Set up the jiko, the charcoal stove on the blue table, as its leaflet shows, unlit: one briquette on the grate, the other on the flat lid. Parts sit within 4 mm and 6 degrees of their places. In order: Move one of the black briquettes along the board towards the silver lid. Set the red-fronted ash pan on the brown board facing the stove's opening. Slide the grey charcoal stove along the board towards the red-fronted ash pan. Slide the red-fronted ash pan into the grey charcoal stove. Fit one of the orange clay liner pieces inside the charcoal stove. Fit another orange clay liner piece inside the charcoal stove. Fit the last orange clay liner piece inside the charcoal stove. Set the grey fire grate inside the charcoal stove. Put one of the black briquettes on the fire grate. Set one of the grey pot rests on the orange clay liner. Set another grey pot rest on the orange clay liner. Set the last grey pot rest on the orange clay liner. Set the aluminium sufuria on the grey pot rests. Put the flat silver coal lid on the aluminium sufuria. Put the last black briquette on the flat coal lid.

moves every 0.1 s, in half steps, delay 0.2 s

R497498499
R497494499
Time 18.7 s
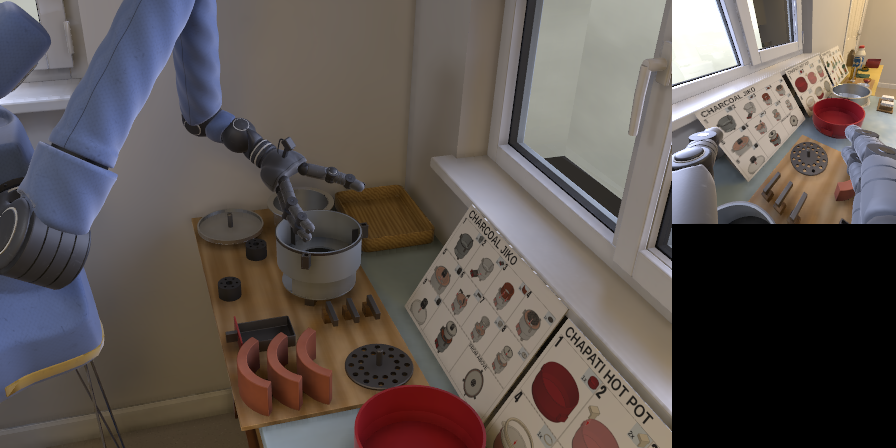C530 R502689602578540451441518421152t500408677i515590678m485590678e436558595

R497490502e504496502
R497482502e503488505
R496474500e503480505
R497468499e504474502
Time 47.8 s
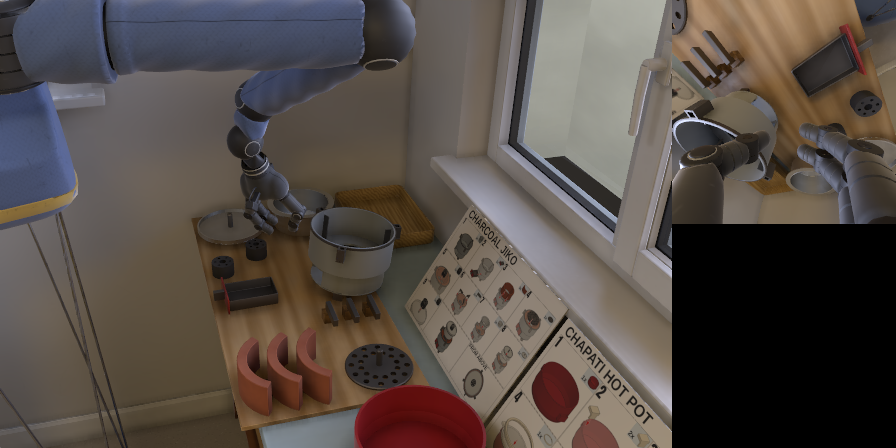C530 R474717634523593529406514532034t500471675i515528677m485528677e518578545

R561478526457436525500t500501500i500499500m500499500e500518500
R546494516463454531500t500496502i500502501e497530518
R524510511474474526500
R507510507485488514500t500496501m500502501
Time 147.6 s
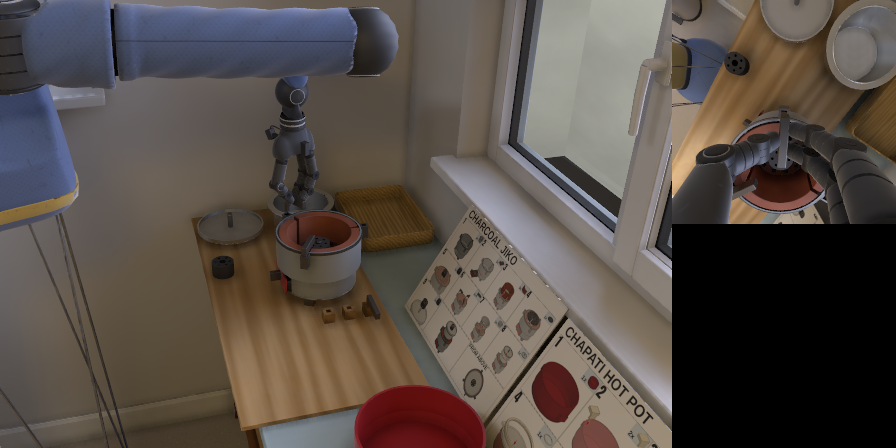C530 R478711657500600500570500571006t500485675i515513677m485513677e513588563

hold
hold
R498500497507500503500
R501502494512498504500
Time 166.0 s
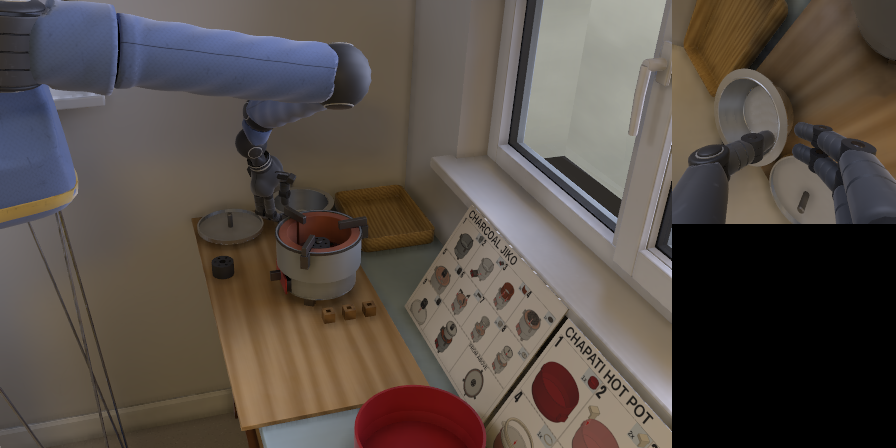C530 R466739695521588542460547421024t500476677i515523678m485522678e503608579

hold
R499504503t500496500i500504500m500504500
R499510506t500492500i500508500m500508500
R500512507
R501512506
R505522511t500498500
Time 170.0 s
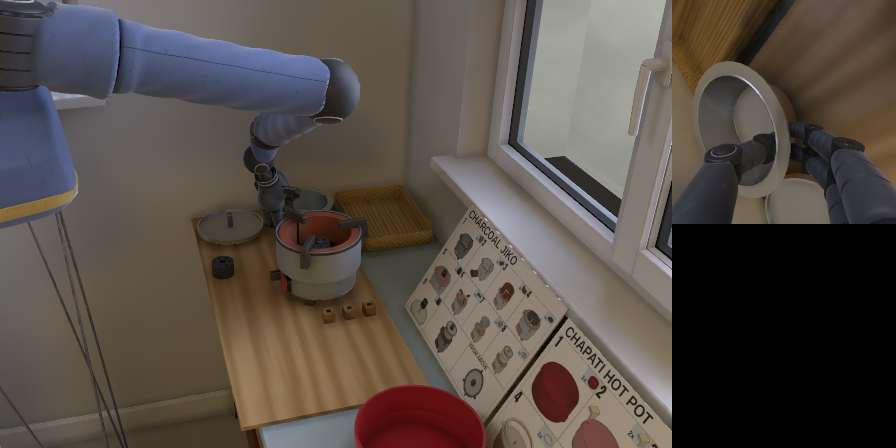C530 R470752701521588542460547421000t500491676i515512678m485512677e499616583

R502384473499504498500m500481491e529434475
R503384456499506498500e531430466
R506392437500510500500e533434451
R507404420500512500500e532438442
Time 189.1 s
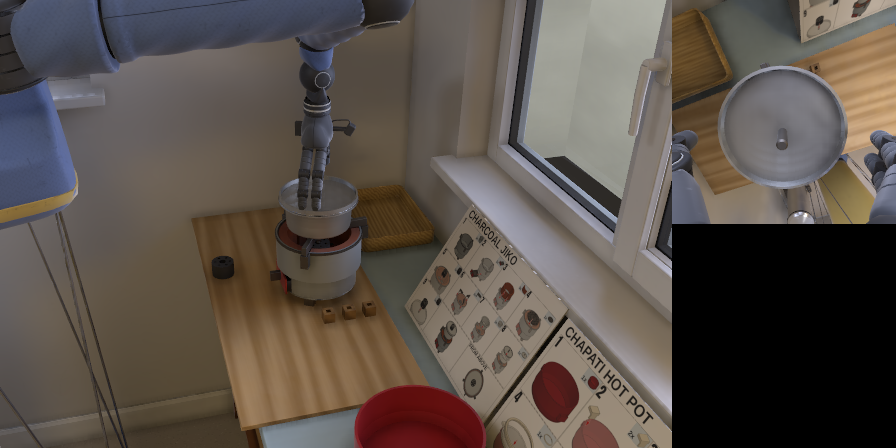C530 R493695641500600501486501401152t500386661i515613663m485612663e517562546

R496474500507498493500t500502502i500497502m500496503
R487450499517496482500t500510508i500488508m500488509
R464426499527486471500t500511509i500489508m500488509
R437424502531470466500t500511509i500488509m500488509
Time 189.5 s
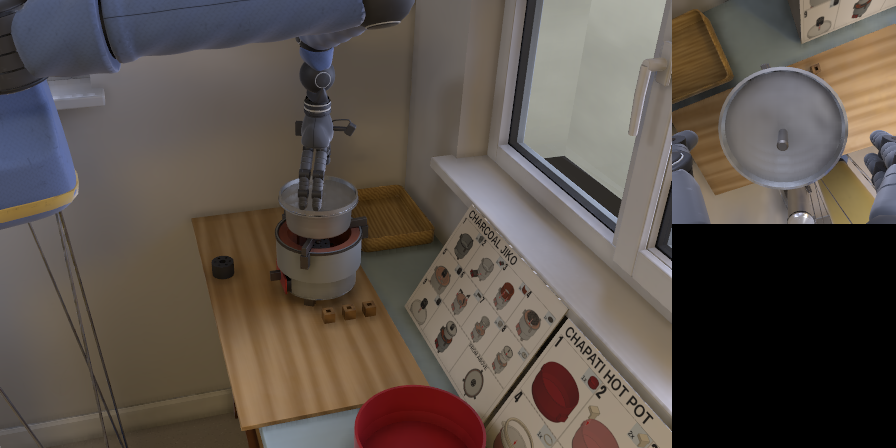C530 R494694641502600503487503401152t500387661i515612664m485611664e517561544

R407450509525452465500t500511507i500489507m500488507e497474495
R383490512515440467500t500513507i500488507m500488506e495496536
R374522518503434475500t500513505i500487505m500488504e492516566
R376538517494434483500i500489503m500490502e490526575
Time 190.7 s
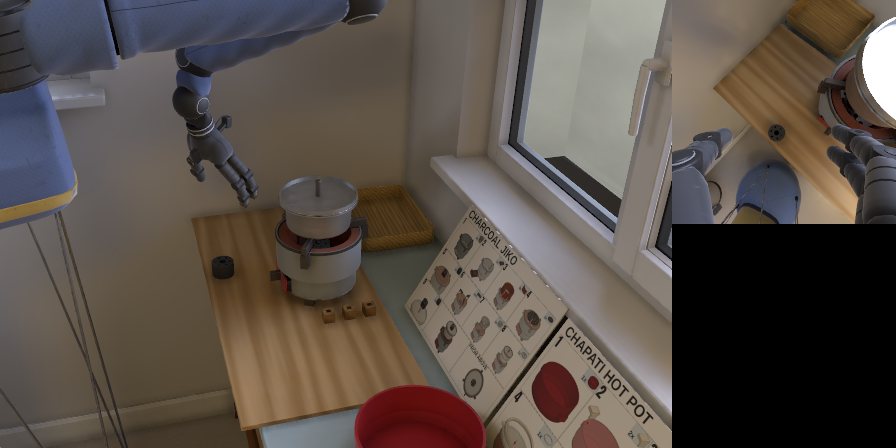C530 R437702647516592535583507445124t500423677i515570678m485568678e509570575

R483606499502492496500t500508500i500488500m500488500
R488602500502496496500t500509500i500488500m500489500
R494600501503500493500t500510500i500495500m500495500
R498594501505502492500t500510500i500495500m500496500
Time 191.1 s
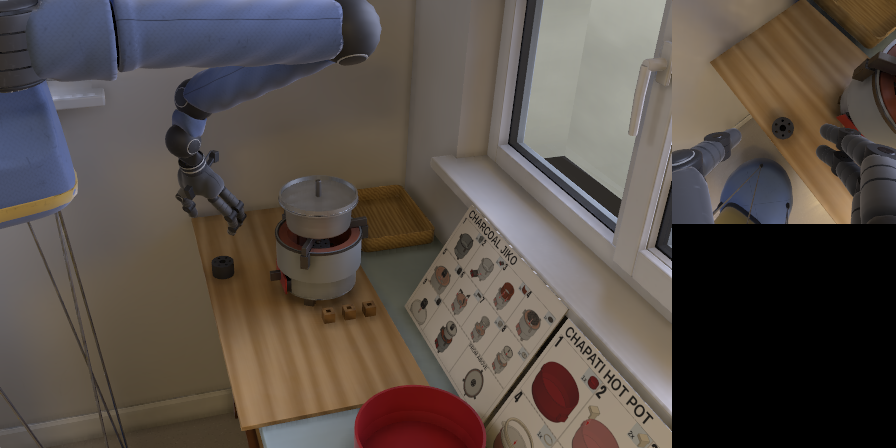C530 R430725648514592536589504455098t500433677i515554678m485553678e507590579

R499574503t500510500e495580470
R502552503502502496500t500510500e503574456
R504526502t500501500i500496500m500497500e504550462
R500508500502500499500t500509499i500490499m500490499e503520479
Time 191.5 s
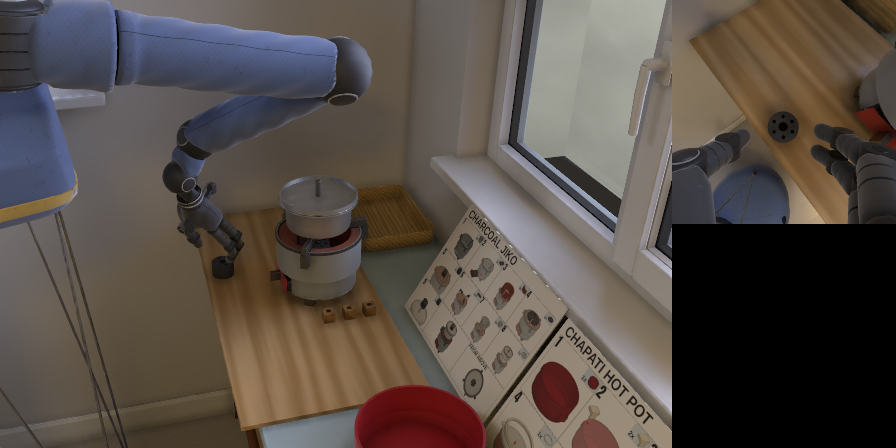C530 R430745648518591537589501455077t500447677i515547678m485546678e504612576

Rt500503500i500498500m500498500e505500490
Rt500513498i500494499m500494499
Rt500499500i500505500m500505500
hold
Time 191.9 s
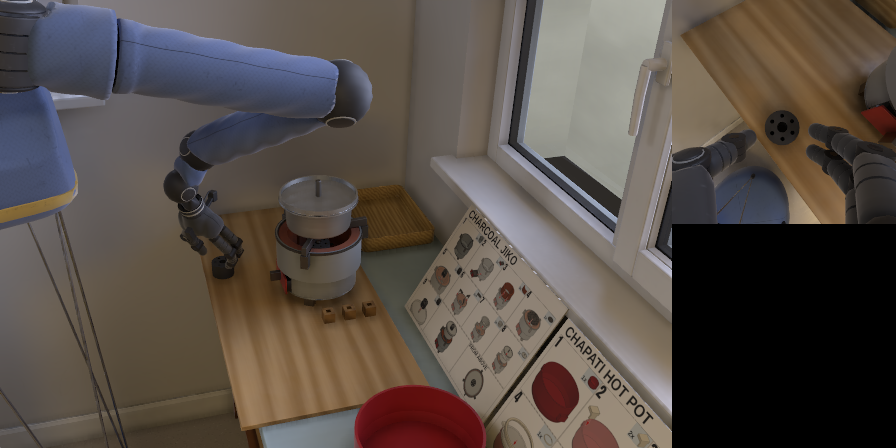C530 R430748648519591538589500455064t500454676i515540678m485540678e504614574

hold
hold
R498508508500496500500
R500520514500492500500
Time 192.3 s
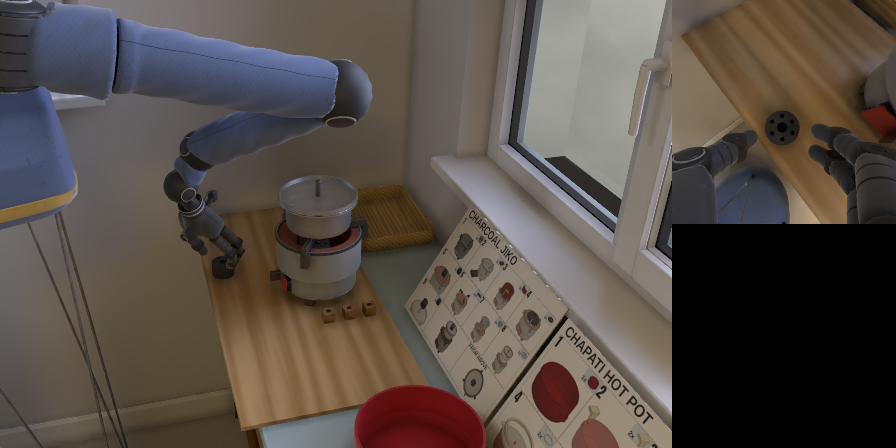C530 R430748648519591538589500455069t500453676i515545678m485545678e504614574

R501530516e496532479
R503534517e497552462
R503534512e497544469
R502526511e497522488
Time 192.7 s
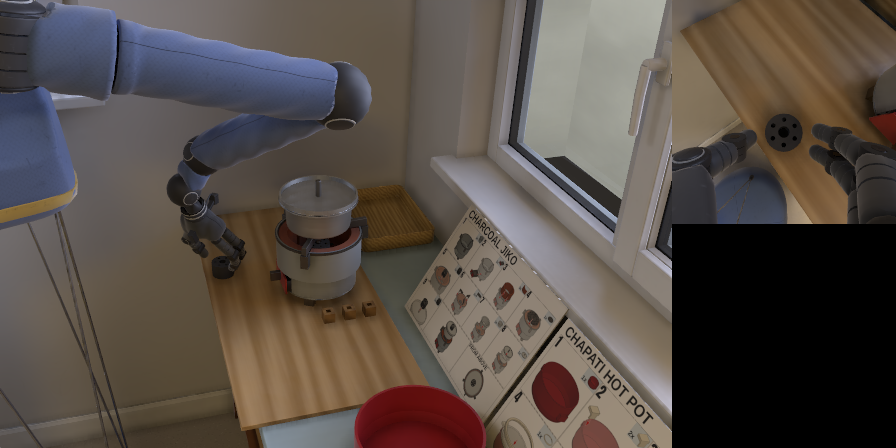C530 R431752651518591538591500458069t500453676i515545678m485545678e504617573

R500512507e500508496
hold
hold
hold
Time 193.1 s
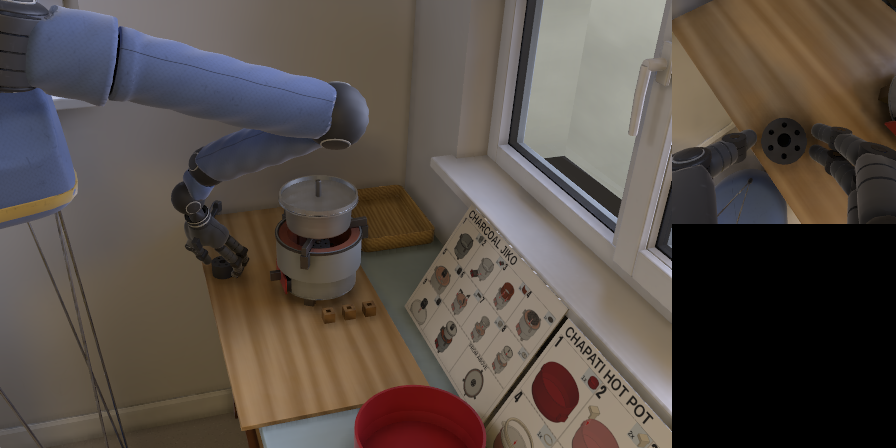C530 R432758653518591538591500458069t500453676i515545678m485545678e503624570

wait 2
Rt500505500i500495500m500495500
hold
Rt500505500
Rt500505500i500496500m500495500
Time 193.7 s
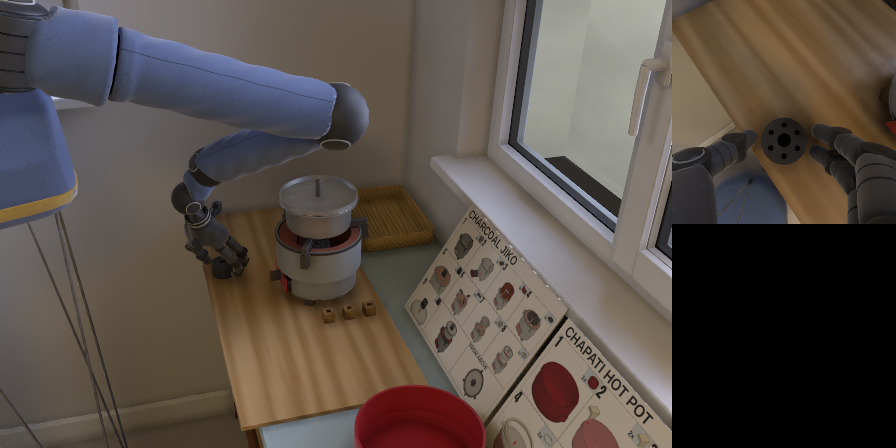C530 R432758653518591539591500458068t500454676i515544678m485544678e503624569

Rt500505500i500496500
Rt500505500i500496500m500496500
Rt500505500i500496500m500495500
Rt500505500i500496500
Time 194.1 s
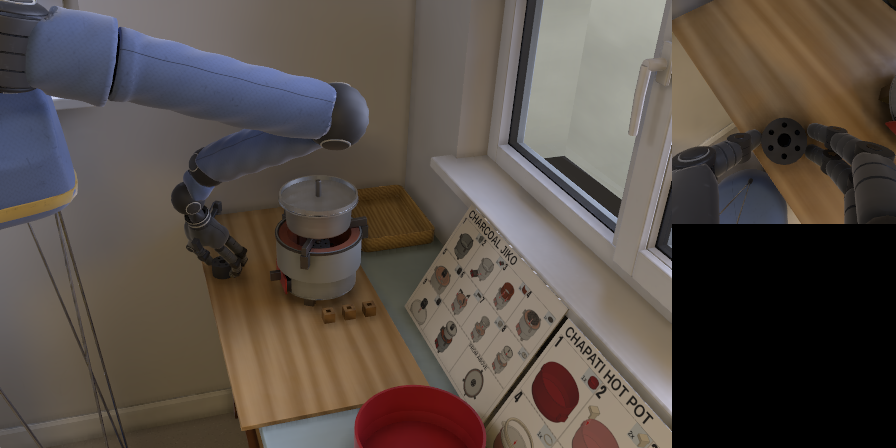C530 R432758653518591539591500458056t500460677i515539678m485538678e503624569

Rt500505500i500496500m500496500
Rt500499500i500501500m500501500
Rt500510498i500494499m500493499
Rt500520494i500486497m500485497
Rt500527490i500480494m500479494
Ri500480495m500479494
R498486501t500526491i500479495m500478494
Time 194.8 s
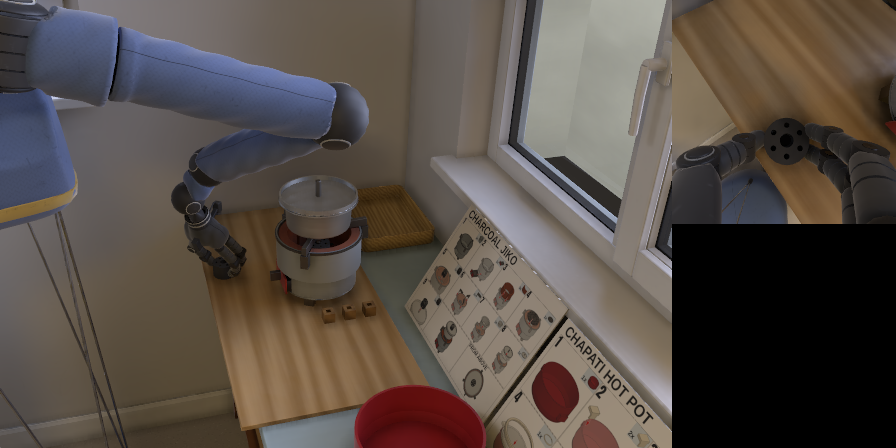C530 R432758653518591539591500458046t500466677i515534678m485535678e503624569

R498466501
R498436501
R500408500
R502390499
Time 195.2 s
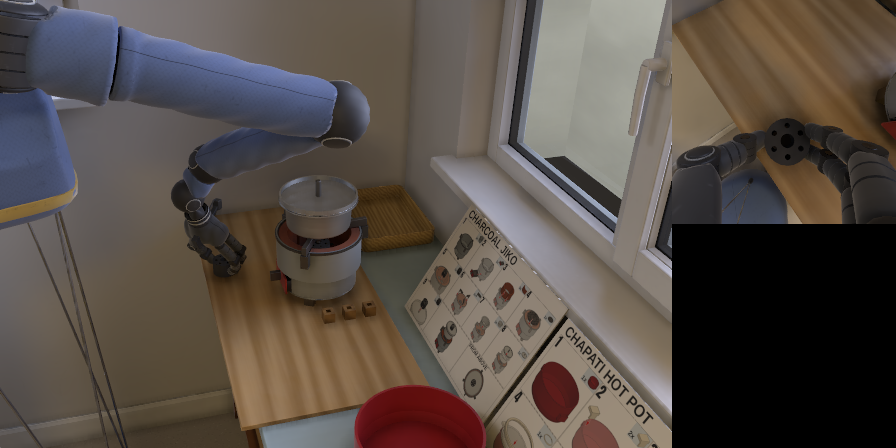C530 R432755653517591539591500458044t500467676i515534678m485534678e503622569

R507378500499502498500
R513374499499504498500
R520374497e517400504
R527378495497506499500e518392498
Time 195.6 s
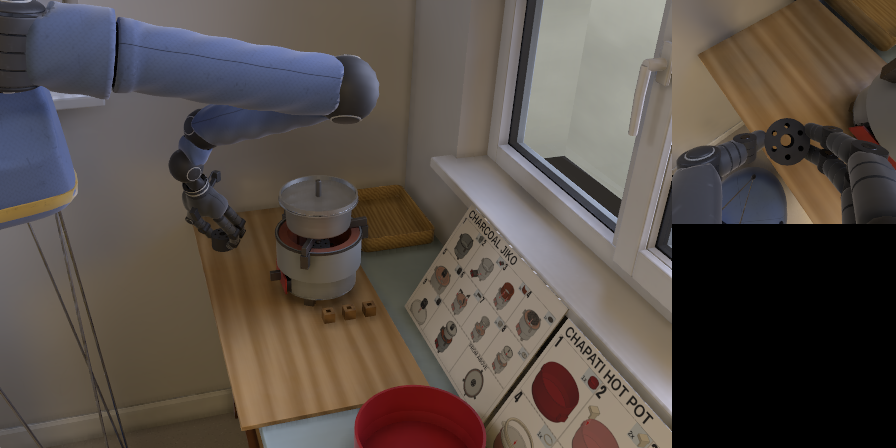C530 R433733653517590539591501458044t500467676i515534678m485534678e507609570

R538380493497508499500e518394484
R555386489499512498500e520400464
R571400486499514498500e524408445
R586412484499516498500e523418427
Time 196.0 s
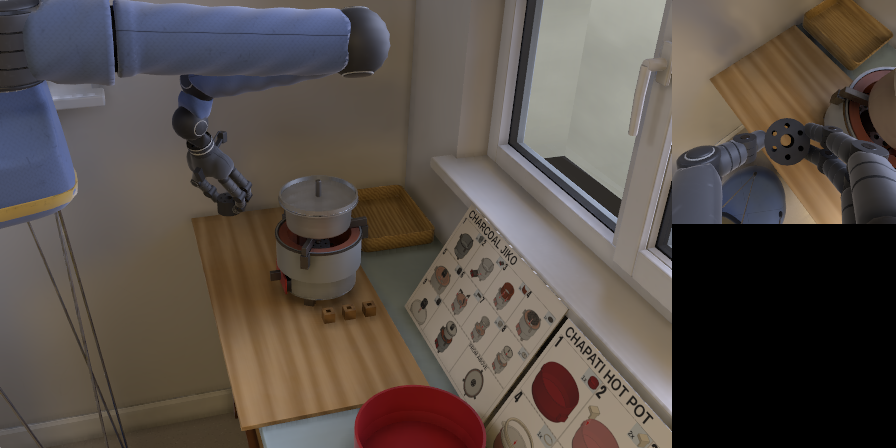C530 R439708651519590538589501454044t500467676i515534678m485534678e511587569

R596422480497518499500e522432418
R600430480498520501500e519442410
R602432481500520500500e515444411
R602434481499518498500
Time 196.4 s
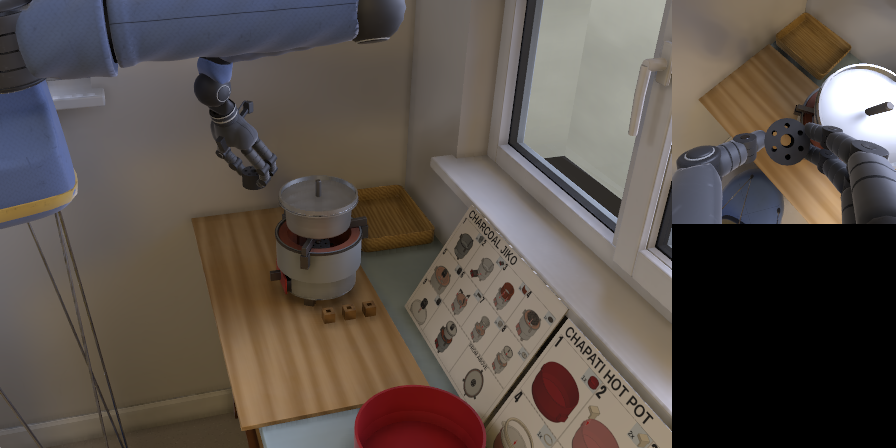C530 R457689648523590536583500445044t500467676i515534678m485534678e516570555

R602438481499518498500
R594462481499518498500
R585500482500518500500
R561530488499512498500
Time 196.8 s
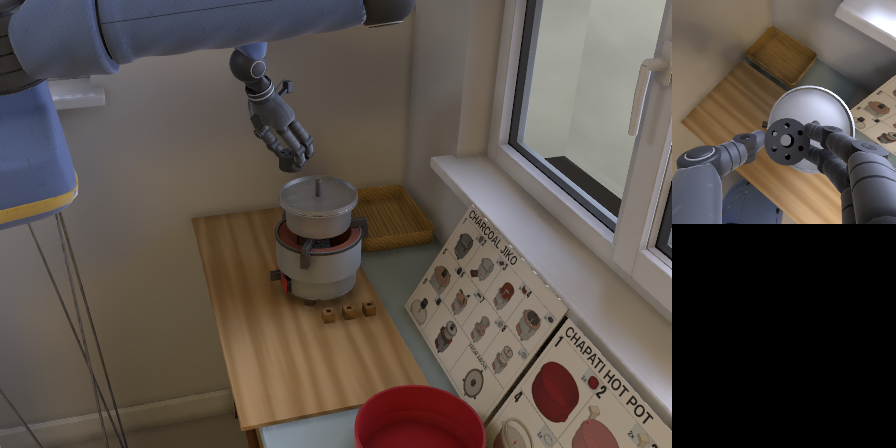C530 R480676644528591532575500434044t500467676i515534678m485534678e518559538

R527540495499506498500
R503530501
R497512502
hold
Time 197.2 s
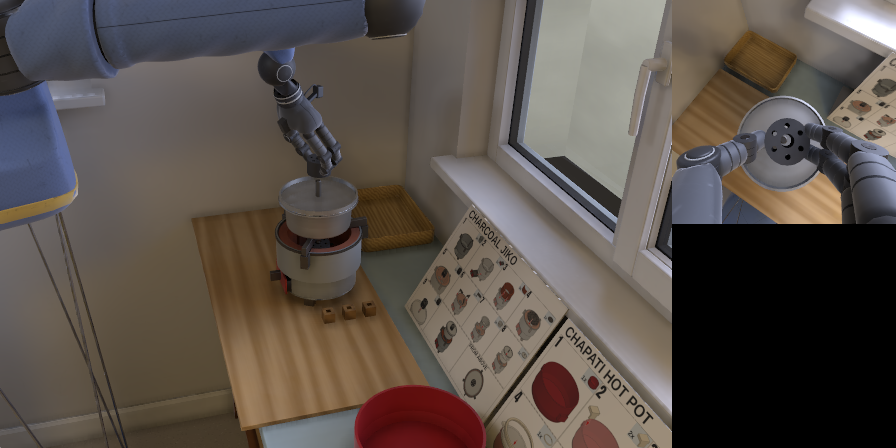C530 R493680641530591529569500427044t500467676i515534678m485534678e519562531

R494498499
hold
hold
hold
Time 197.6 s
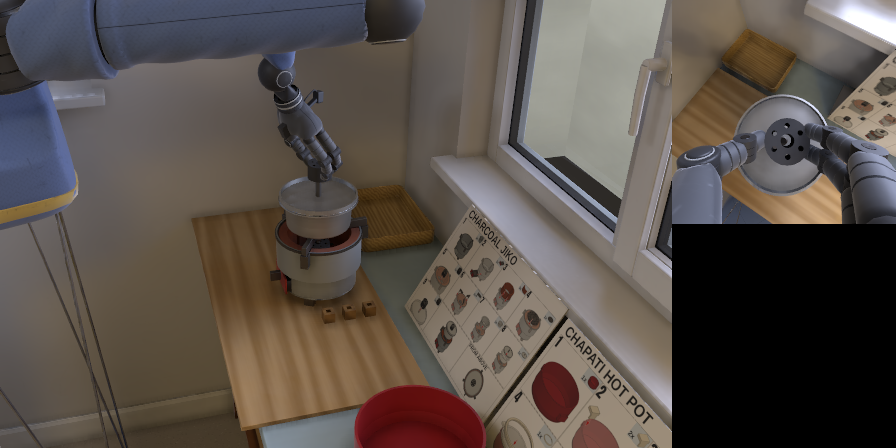C530 R493682641531591529569500427044t500467676i515534678m485534678e519564531

R495502503500502500500
R492506505500504500500
R490508504500504500500
R494506501
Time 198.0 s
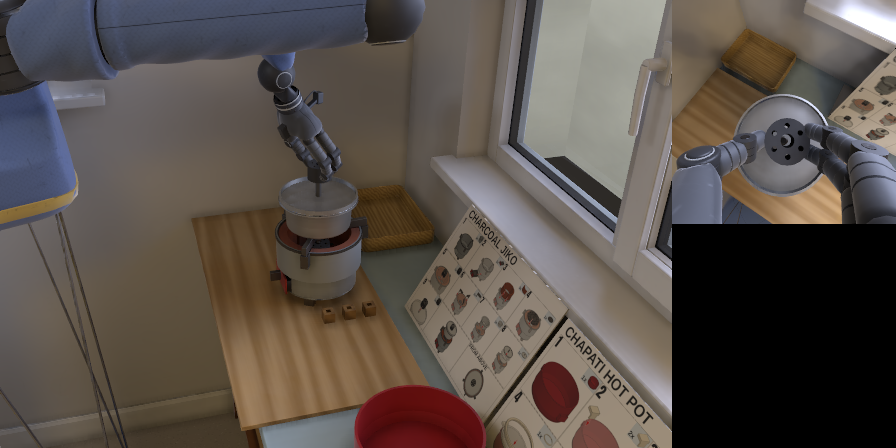C530 R493683641531591529568500427044t500467676i515534678m485534678e519564531

R496508500
R497512499e501508494
R497520499
R498524501t500524492i500478493m500477493
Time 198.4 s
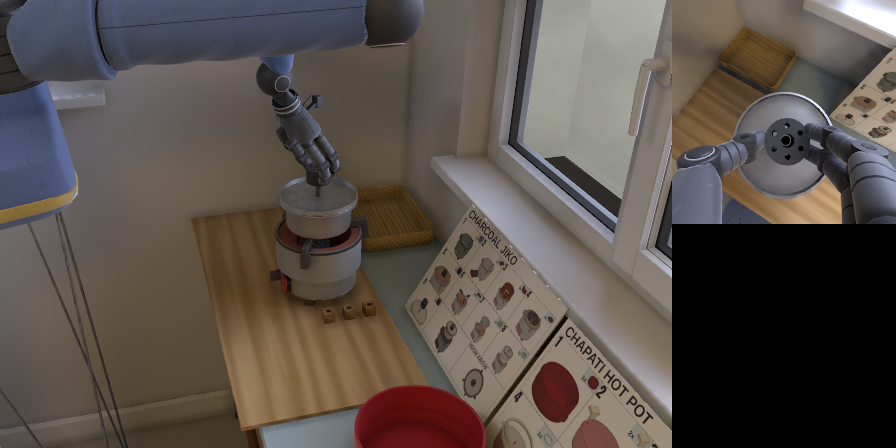C530 R492685641531591528567500426044t500467676i515534678m485534678e519566533

R498528501
R498526501
R500520500
R499514498
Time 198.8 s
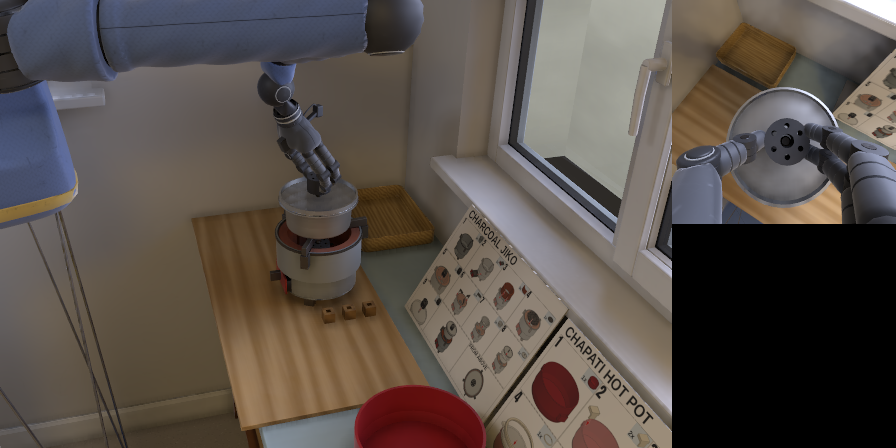C530 R493692641531591528567500426044t500467676i515534677m485534678e520570533

R497510499
R496508500
hold
hold
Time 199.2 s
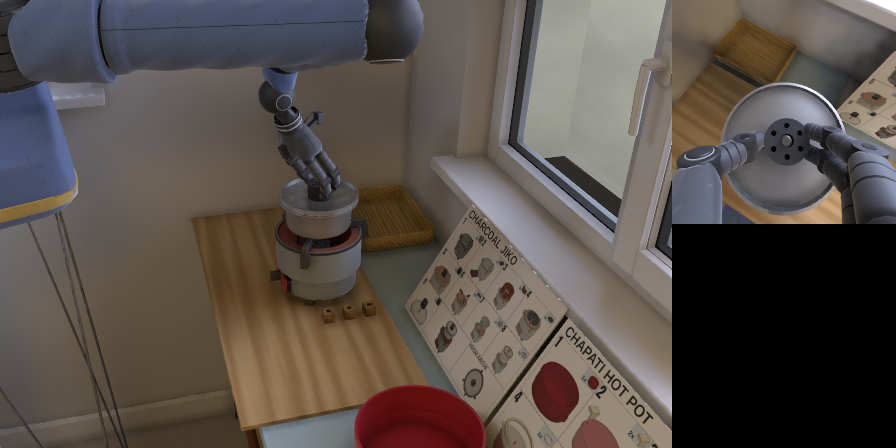C530 R493695641531591528567500426044t500467676i515534677m485534678e520572533

Rt500519494i500484496m500483496
R498498501t500507499i500495499m500494499
Rt500499500i500501500m500501500
Rt500498500i500502500m500502500
R496498500t500497500i500503500m500503500
R496496500t500497500i500504500m500504500
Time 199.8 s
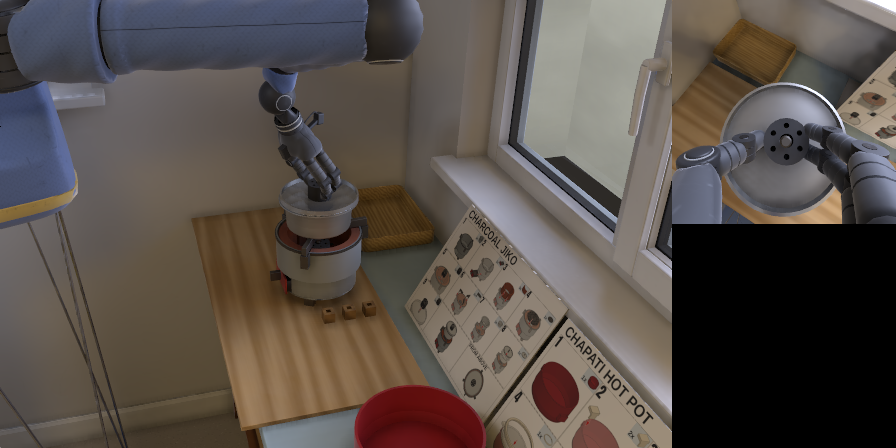C530 R493695641531591528567500426048t500465676i515535678m485535678e520572533

R496494500t500487500i500512500m500512500
R494490499t500480500i500519500m500519500
R489474493t500475500i500525500m500525500
R482456486t500476500i500524500m500524500
R470442474e499462484
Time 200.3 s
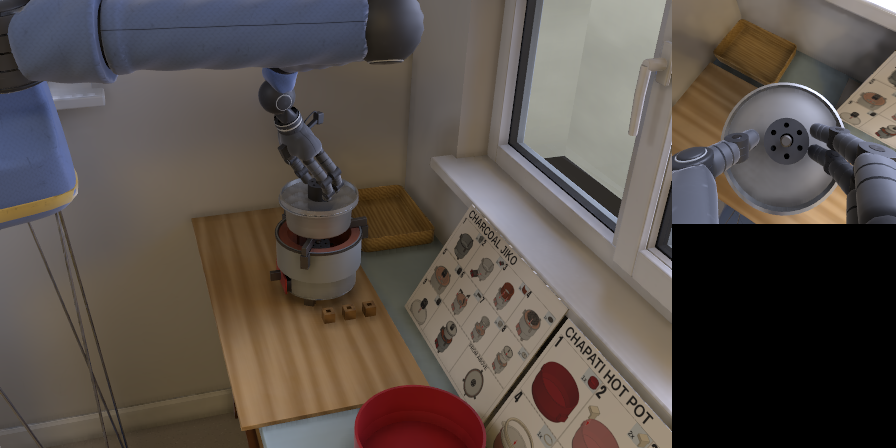C530 R493694641531591528567500426072t500452677i515546678m485547678e520572533

R455436462e498454482
R444444448e498460478
R438452439e497464476
R436460436e497472480
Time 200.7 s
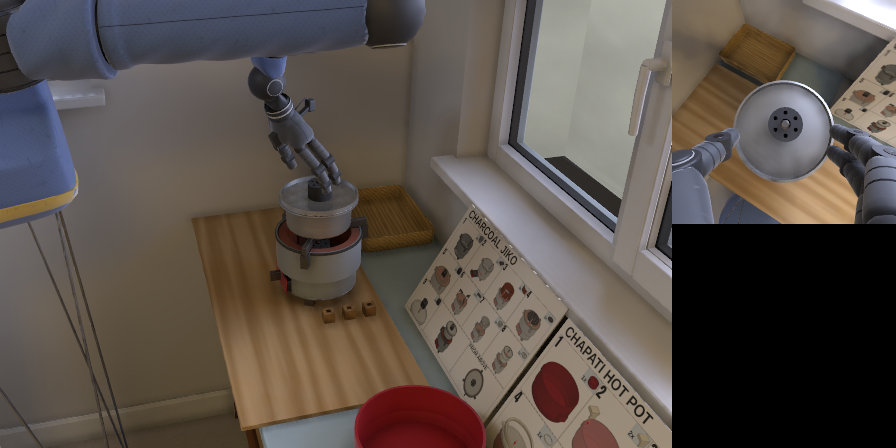C530 R486682634531590529567501426118t500429677i515570678m485570678e519562529

R438462439e496466486
R450470454e493452497
R463482467e490446506
R480488484e492462503
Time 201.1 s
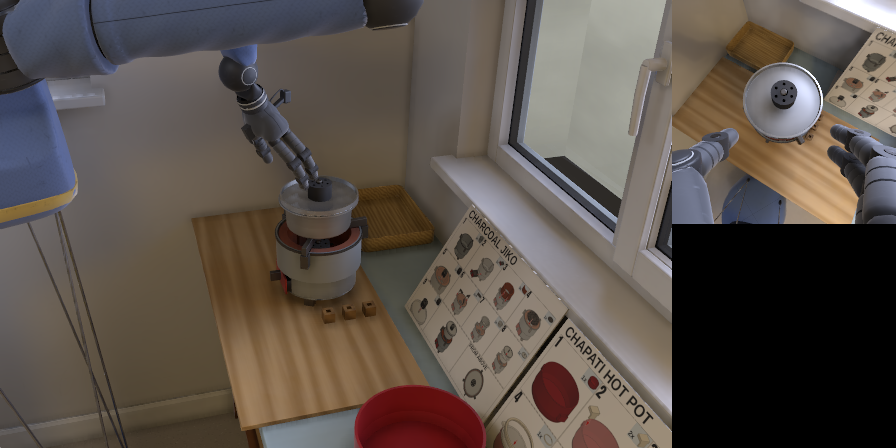C530 R475675622531590529567501426119t500428677i515570678m485570678e519556527

R491496494
hold
R497498499
R499498503t500506500i500495500m500496500
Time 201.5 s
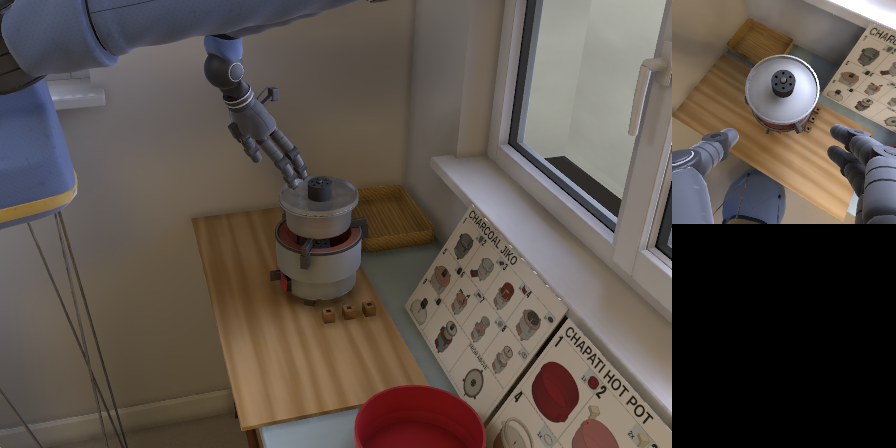C530 R471672617531591529567500426119t500428677i515570678m485570678e517548529

R510502515500498500500t500514500i500487500m500488500
R525508532500496500500t500512500i500487500m500488500
R546516551500492500500i500487500m500488500
R562524565502488499500t500503500i500487500m500488500e507540474
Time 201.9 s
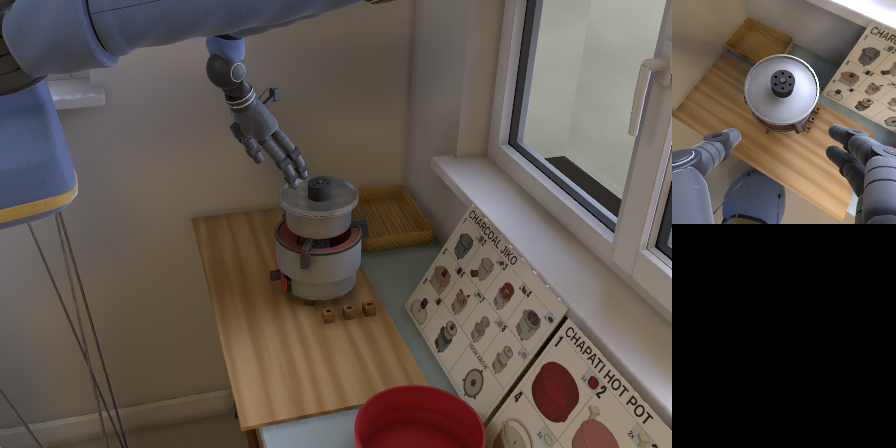C530 R472673618531591529567500426108t500434677i515565678m485566678e517548529

R567528569502488499500t500503500i500495500m500488500e507540481
R559532564502490499500t500506500i500495500m500495500e506540491
R539532544502494499500t500508500i500497500m500496500
R518532522t500498500i500499500m500499500
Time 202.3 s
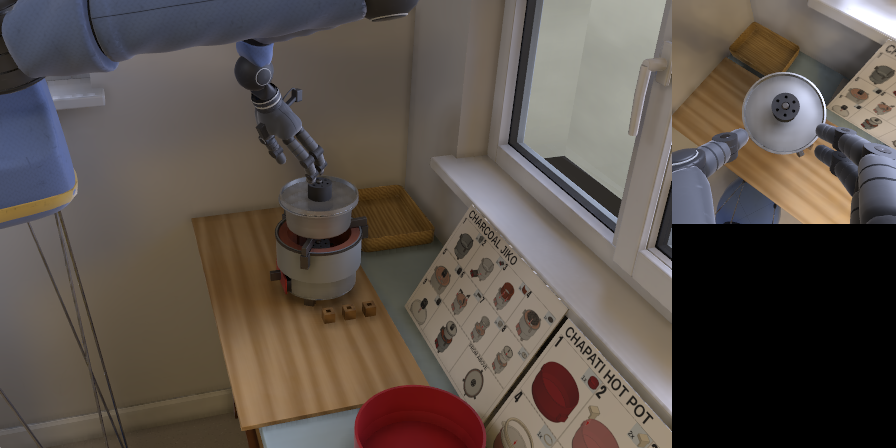C530 R484678631529591530572500431086t500442677i515550678m485551678e519555527

R503518508502498499500t500505500i500493500m500492500
Rt500503500i500498500m500499500
hold
Rt500504500i500498500m500499500
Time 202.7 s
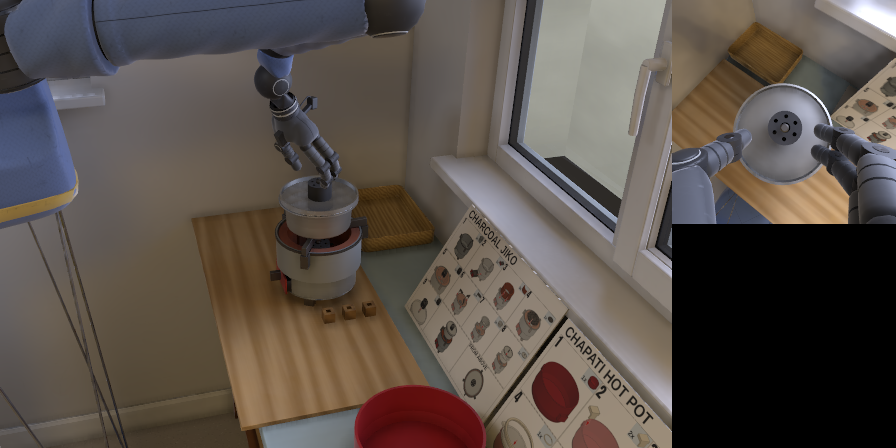C530 R490685637528591531574500433078t500446677i515547678m485547678e519560528

Rt500502500i500501500m500501500
hold
hold
R502510503
R506524510
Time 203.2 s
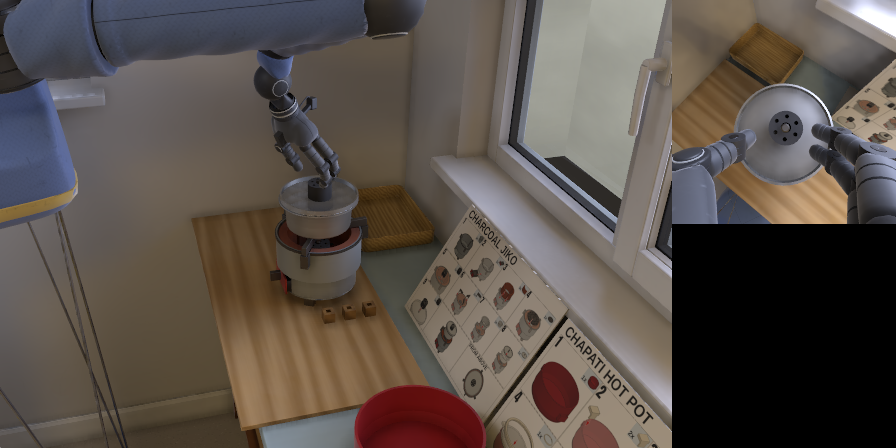C530 R490684637528591532574500433071t500452677i515545678m485546678e519561528

R510532512
R510532512
R509530511
R505522508
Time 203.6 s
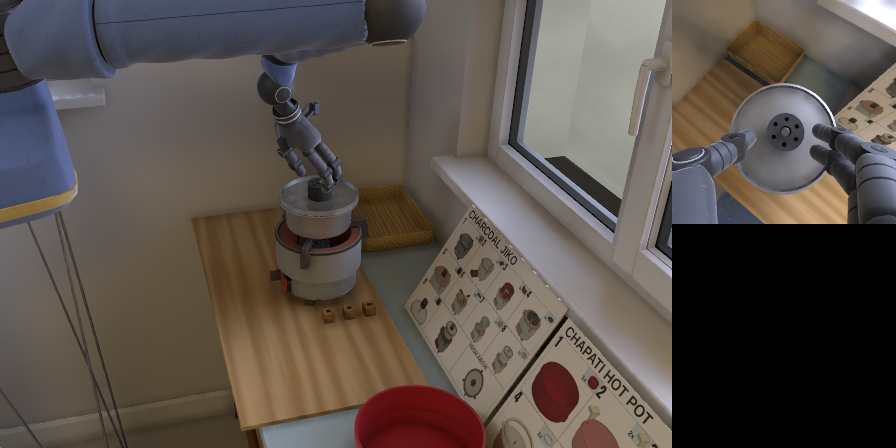C530 R492689639528591531574500433072t500452677i515546678m485546678e520564529

R501510506
hold
hold
hold
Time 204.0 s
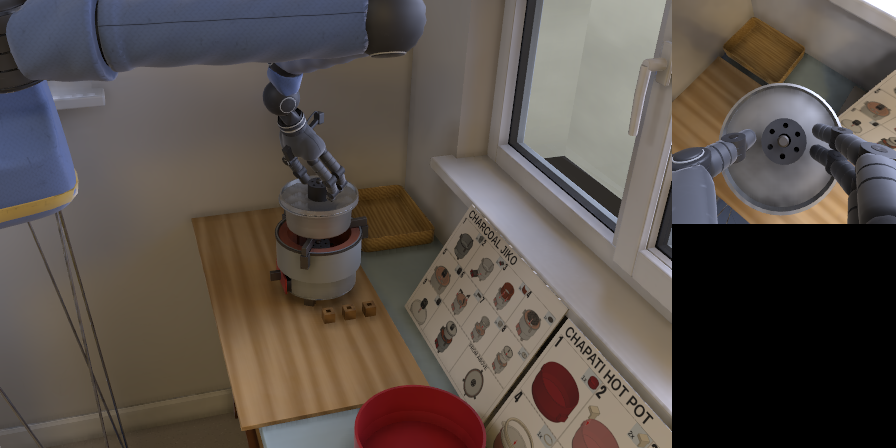C530 R494694640528591531574500433072t500452677i515546678m485546678e520568530

Rt500505500i500495500m500495500
hold
Rt500505500i500495500m500495500
Rt500505500i500495500m500495500
Rt500505500i500495500m500495500
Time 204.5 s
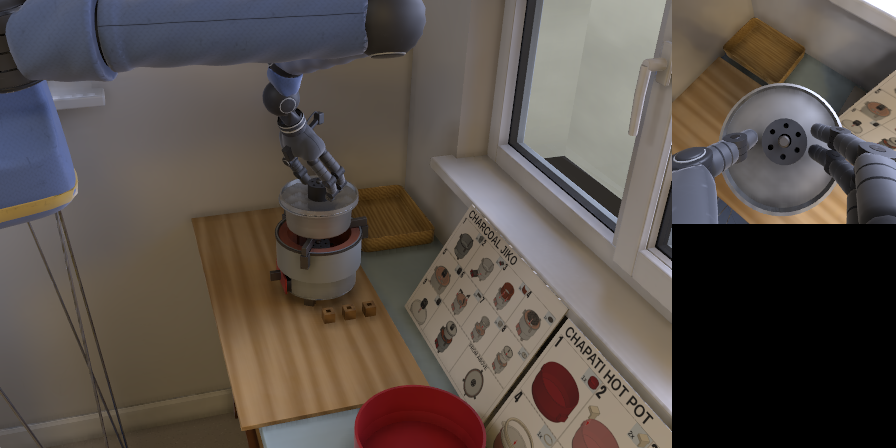C530 R494694641528591532574500433065t500455677i515543678m485543678e520568530

Rt500505500i500495500m500495500
Rt500505500i500495500m500495500
Rt500506500i500495500m500495500
Rt500501500i500495500m500495500
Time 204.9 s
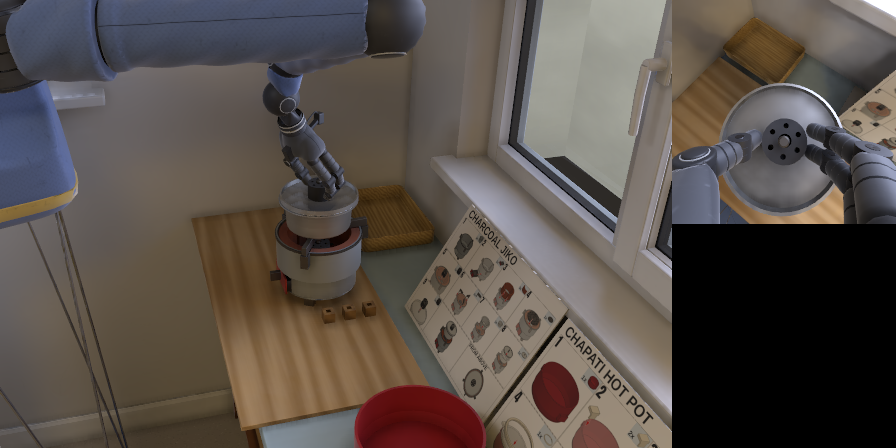C530 R494694641528591532574500433054t500461677i515538678m485538678e520568530

Ri500495500m500499500
Rt500506498i500497499m500497499
Rt500518495i500491497m500489497
Rt500527491i500484495m500482495
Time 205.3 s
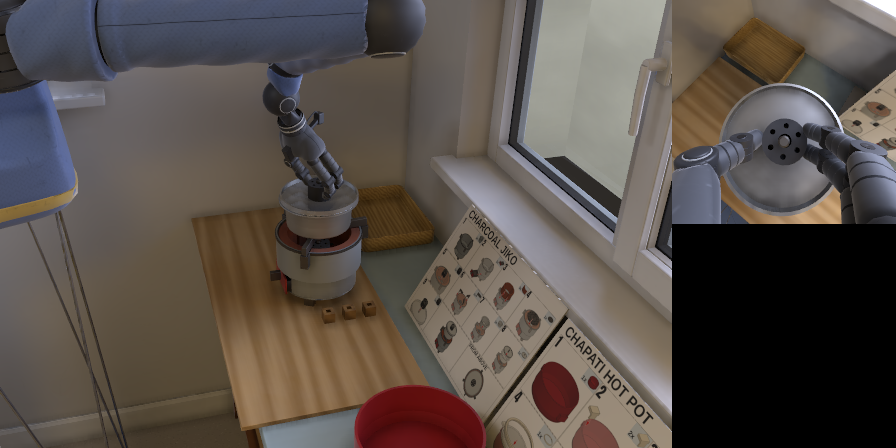C530 R494694641528591532574500433049t500462677i515533678m485534678e520568529

Rt500528491i500481495m500480495
Rm500480494
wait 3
R496496500
R494496501
R492498503
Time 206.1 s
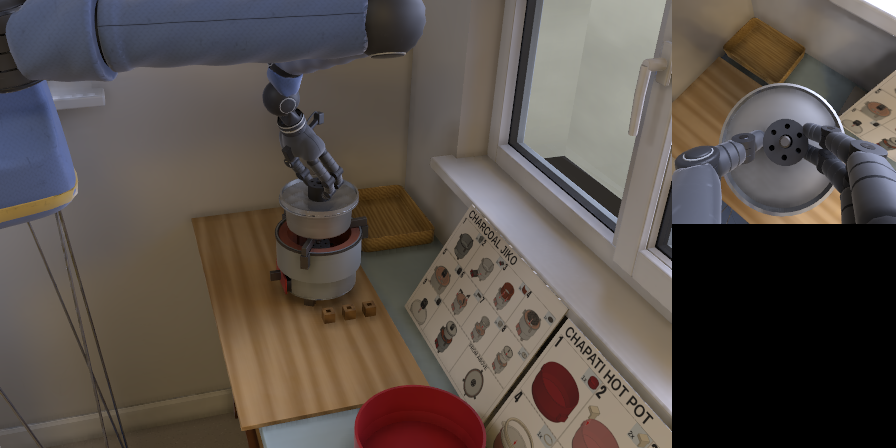C530 R494694641528591532574500433045t500465676i515532677m485533678e520568530

R492498503
hold
hold
hold
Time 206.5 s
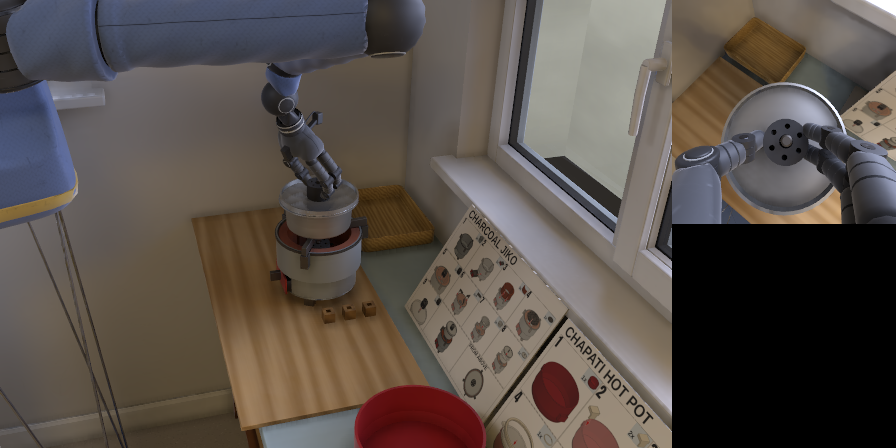C530 R493694641528591532574500433045t500466676i515532678m485533678e520568530

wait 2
Rt500513497i500490498m500489498
Rt500499500i500499500m500499500
Rt500499500i500501500m500501500
Rt500498500i500503500m500503500
Rt500498500i500504500m500504500
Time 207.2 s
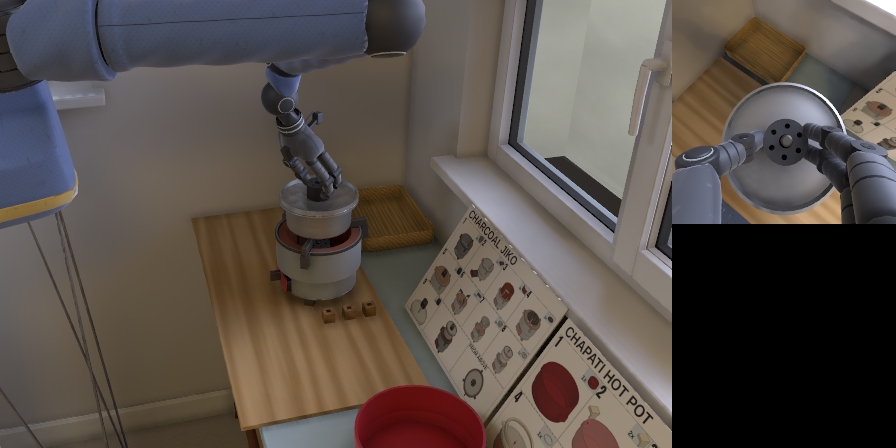C530 R493694641528591532574500433049t500463676i515534678m485535678e520568530

R496496500t500493500i500509500m500508500
R496494500t500484500i500516500m500515500
R494490499t500478500i500522500m500522500
R490474492t500474500i500526500m500526500e500484488
R483458485t500480500i500521500m500521500e499470479
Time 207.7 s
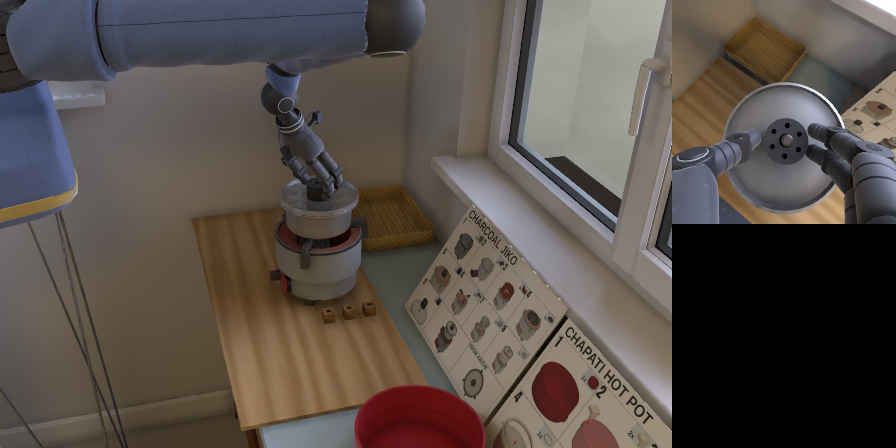C530 R493694641528591532574500433065t500456677i515543678m485543678e520568530

R470442471e498462478
R457436458e496456472
R445442447e496462472
R438454439e496468472
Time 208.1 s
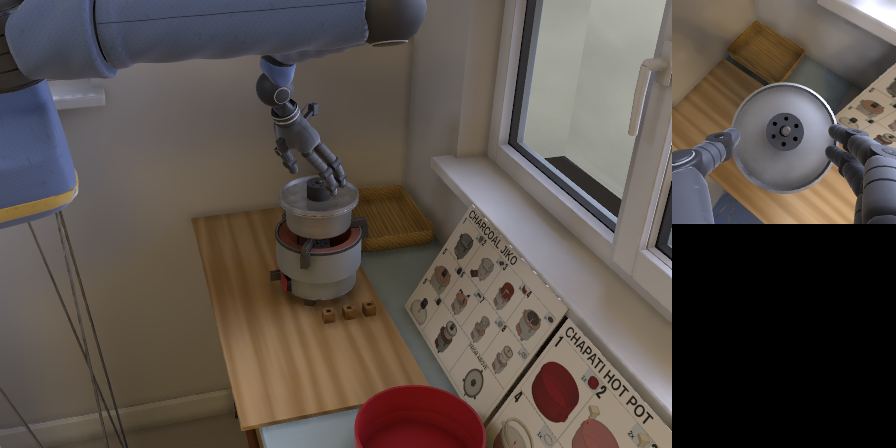C530 R490687637528590532574500433117t500429677i515569678m485569679e520562528

R436460436e495468477
R438464439
R449470452
R464480466
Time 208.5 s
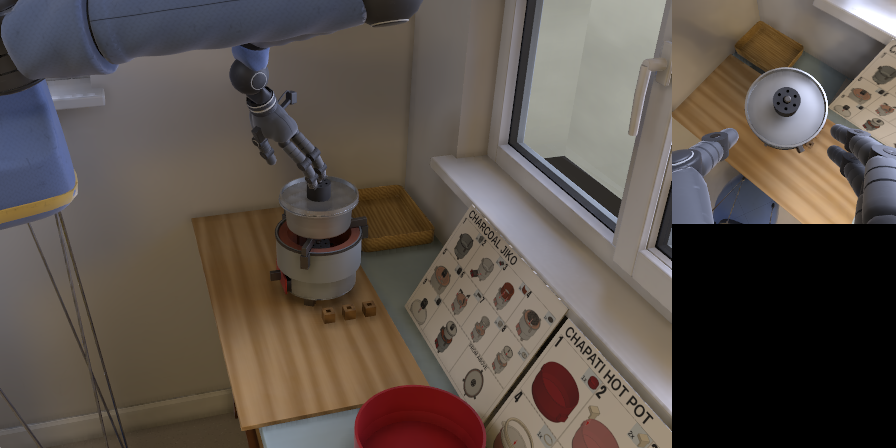C530 R477675623529590532575500433120t500428677i515570678m485570678e518552522

R479490482
hold
R496498500
hold
